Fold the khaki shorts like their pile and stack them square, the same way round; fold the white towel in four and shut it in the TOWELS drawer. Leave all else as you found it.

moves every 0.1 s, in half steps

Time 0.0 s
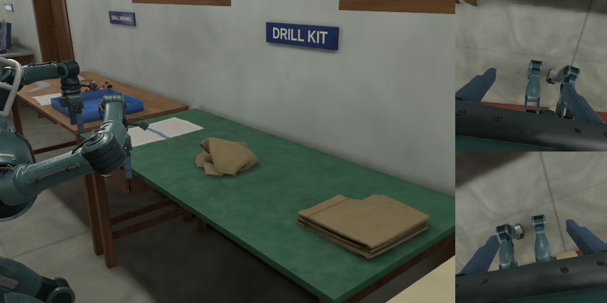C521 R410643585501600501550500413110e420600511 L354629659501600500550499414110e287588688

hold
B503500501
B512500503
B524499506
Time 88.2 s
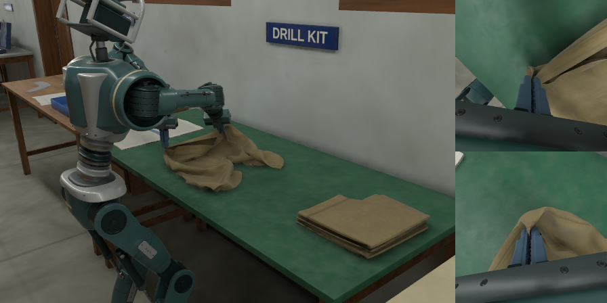C521 R486665747518581556598490483004e480601644 L427665702500600500599500485003e382576750

B500527500
B500531500
B500533500
B500534500
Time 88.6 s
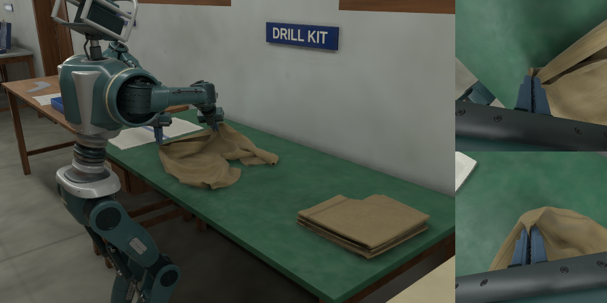C521 R478665758518581556598490483004e472601654 L419665713500600500599500485003e374576761

B500535499
B501534499
B500532500
B500528500
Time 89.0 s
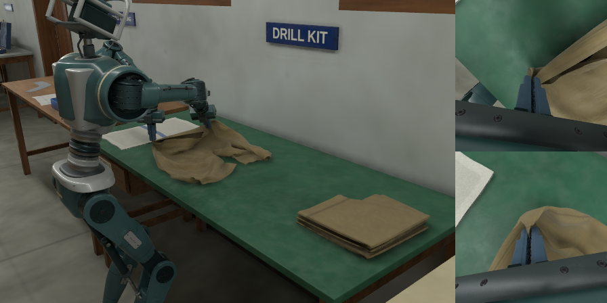C521 R470665770518581556598490483004e463601666 L410665725500600500599500485003e365576773

B500524500
B500519500
B500514500
B500507500
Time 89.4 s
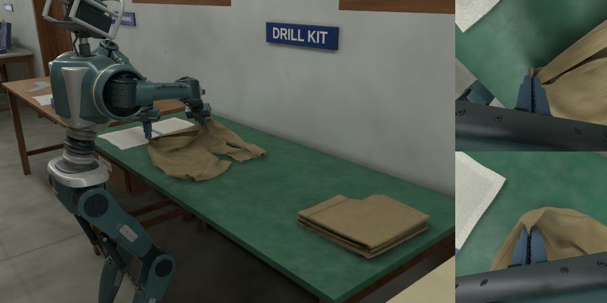C521 R464665777518581556598490483004e458601673 L405665732500600500599500485003e360576780

hold
hold
hold
hold
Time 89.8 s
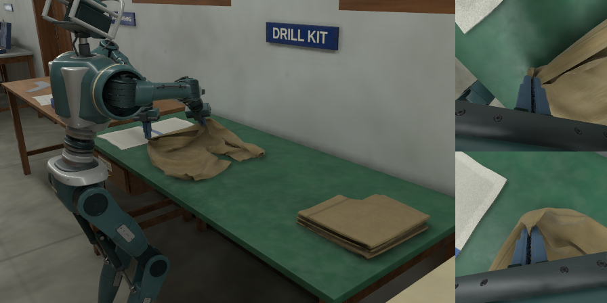C521 R464665777518581556598490483004e458601674 L404665732500600500599500485003e360576780

hold
hold
R500500500500500500500 L500500500500500500500
hold
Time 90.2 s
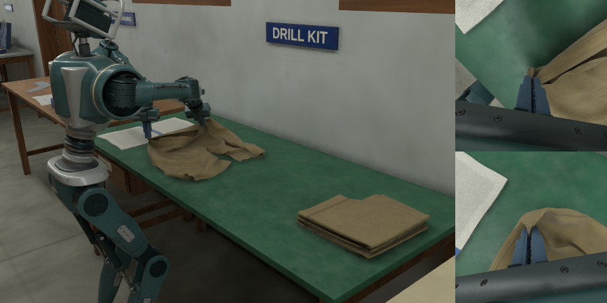C521 R464665777518581556598490483004e458601674 L405665732500600501599500485003e360576780

R500498504 L494500504
R494498508 L492502509
R487498514 L488502519e476512505
R483500519 L487502525e460520511
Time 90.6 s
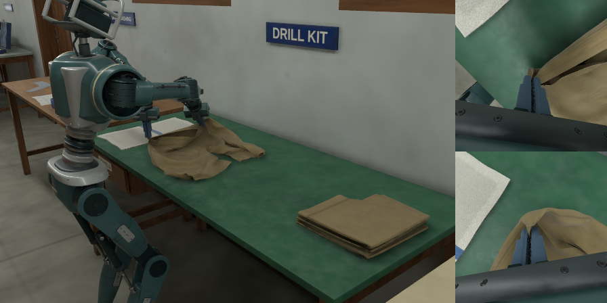C521 R462665778518581556598490484004e456601675 L404665734501600501599499486003e357577781

R484500517 L488502523e466520507
R486498512 L490502518e479508504
R493498506 L496500509
L498500504
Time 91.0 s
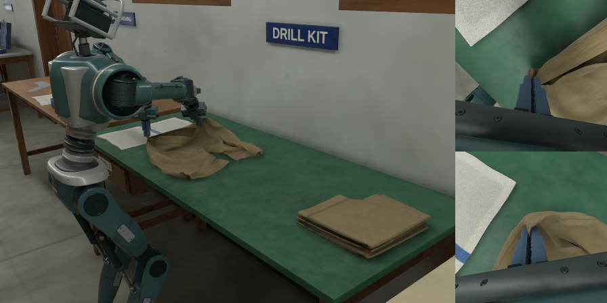C521 R459665781518581556598490483004e452601678 L402665738500600500599500485003e351579782

hold
hold
hold
hold
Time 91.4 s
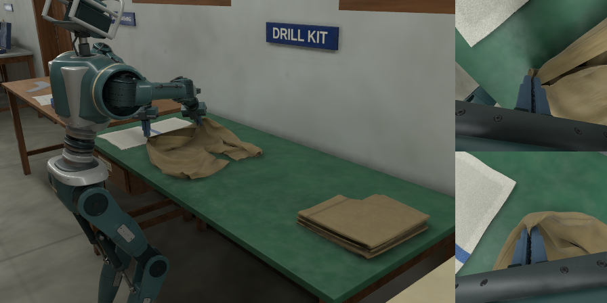C521 R459665781518581556598490483004e452601678 L402665738500600500599500485003e351579782

hold
L499500497
hold
hold
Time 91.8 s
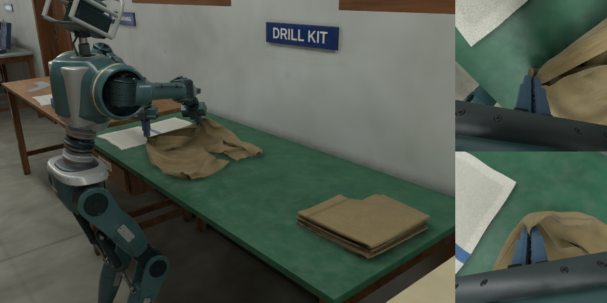C521 R459665781518581556598490483004e452601678 L402665738500600500599500485003e351579782

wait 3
R500506500e500506500 L500504500e500504500
R500518500e500518500 L500518500e500516500
R499534502e500534500 L500534500e500532500
R499546502e497544501 L500546500e500544500
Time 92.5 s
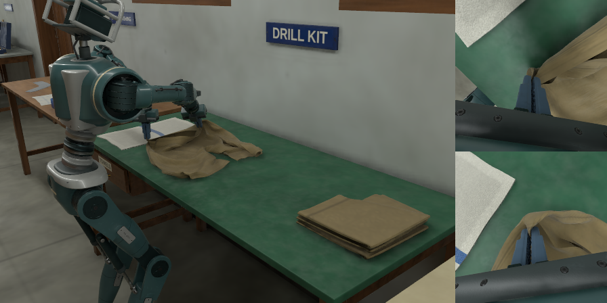C521 R459669781518581556598490483004e452605678 L402669738500600500599500485003e352583782

R500550500e497548501 L500550500e502548501
R500546500e497544501 L498546499e502542501
R500538500e500538500 L498538499e500536500
R500526500e504532500 L500526500e496532500
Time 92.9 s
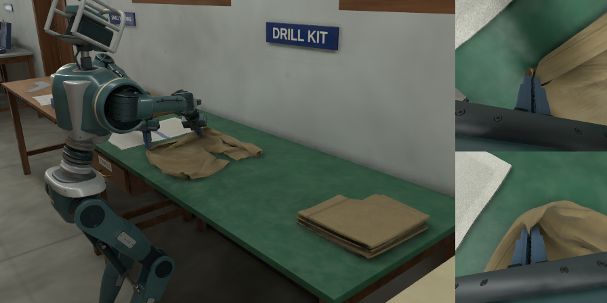C521 R459679781518581556598490483004e452615678 L402679738500600501599500485003e352592782

hold
R500504500
hold
hold
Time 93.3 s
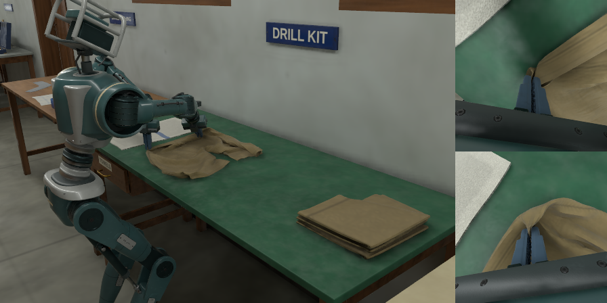C521 R459680781518581556598490483004e452617678 L402680738500600501599500485003e351594782

hold
R499502502 L497502503
R498500504 L496500505
R496498505 L494496508
R495496507500500500512 L491496511500500500513
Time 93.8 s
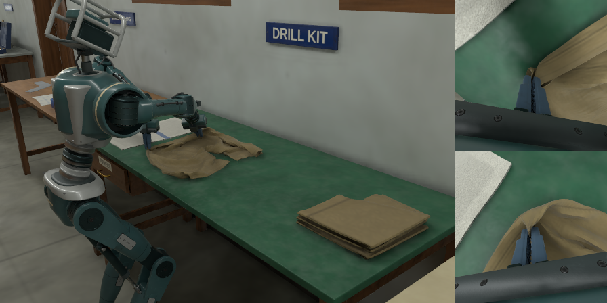C521 R459680782518581556598490483004e451617678 L402680739500600500599500485003e350594782

R496494509 L490494513
R497494507500500500521 L491494511499500502528
R496494505 L494494508
L498496506
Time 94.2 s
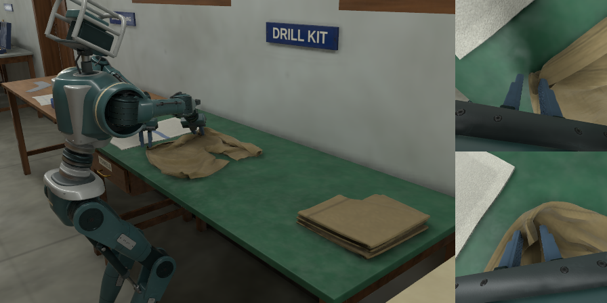C521 R458679783518581556598490483029e450616679 L400679741500600500599500485026e346594782

L498496504
R500498500
hold
hold
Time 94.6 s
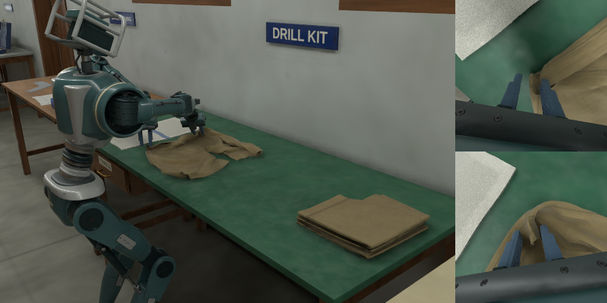C521 R458678783518581556598490483031e450616679 L399678742500600500599500485031e345593782

hold
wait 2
R498482499 L498486504500500500503
R497462497500500500505 L495466507500500500505
R495438496 L492444509
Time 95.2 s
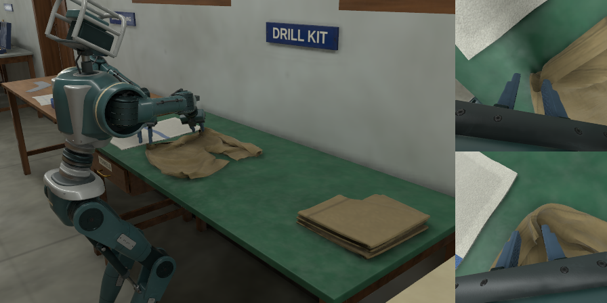C521 R457672783518581556598490483036e452613679 L399673742500600500599500485036e343592782

R492424492500500500503 L491432511500500500503
R497426481499502502500 L491436511500502500500
R506438466497504501500 L491448511500504500500e470480494
R516458446497508503500 L495466513500506500500
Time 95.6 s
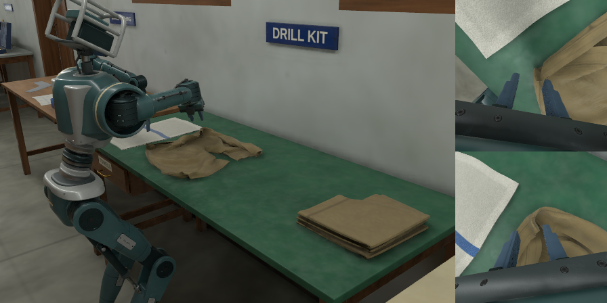C521 R457657777519581555598490481038e459603675 L397660745500600500599500483039e335588781

R522474427495512507500 L495482513500508500500
R528484419493514506500 L495490513502510501500
R529484417493512506503 L495490511502510501503
R529484417493512506500 L497490512500510500500
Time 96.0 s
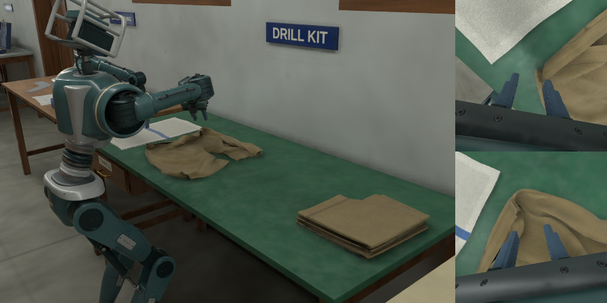C521 R462654762520584551596493473041e471596662 L396658747500600501597500477040e332587781

R529484417493514506500 L495490511500510500500
R526486418493514506500 L495490511500510500500
R527484416493512506500 L495488511500510500500
R529484417493512506500 L495488511500510500500
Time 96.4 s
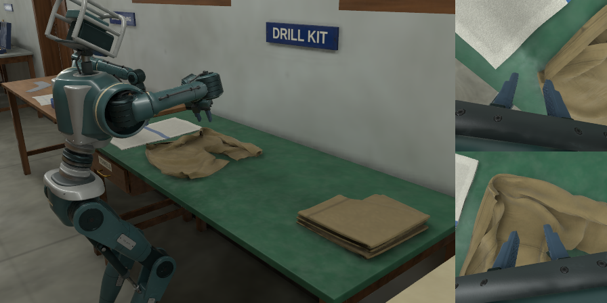C521 R468650744521587545593496464041e479591648 L395656750501600500595500469042e328588780

R528484419493512506500 L495490511499510502500
R528484419493512506500 L495490513499510502500
R528482419493514506503 L495490513500510500500
R527484416493514506500 L495488511501510498500
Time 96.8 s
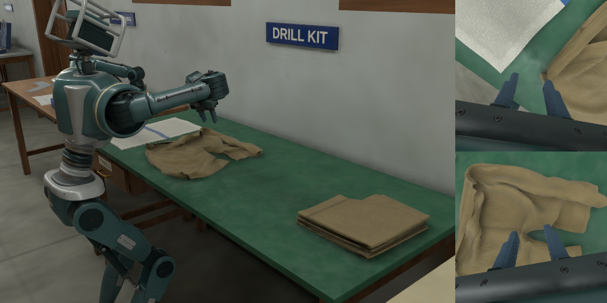C521 R475646725522589539589498455041e485588632 L394653752500600500592500462042e325588780

R526484418493512506500 L495488511500508500503
R528484419493512506500 L495490511500508500500
R528482419493514506500 L495490511500510500500
R526482418493514506500 L495490513500510500500
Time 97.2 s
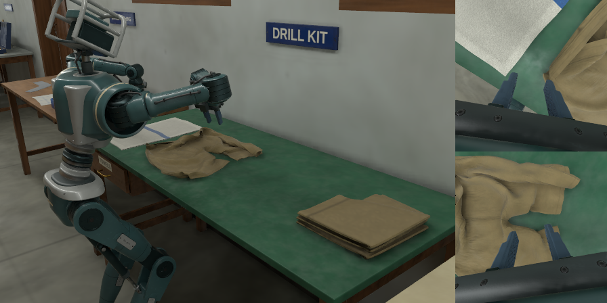C521 R481641705522592532584499446044e487587616 L392651755501600500589500455045e323589779

R526482418493512506500e496492429 L495490513500510500500
R528482419493512506500e492492427 L495490511502510501500
R528482419493512506503e489498428 L495488511502510501500
R526484418493512506500e487502429 L495488511500510500500
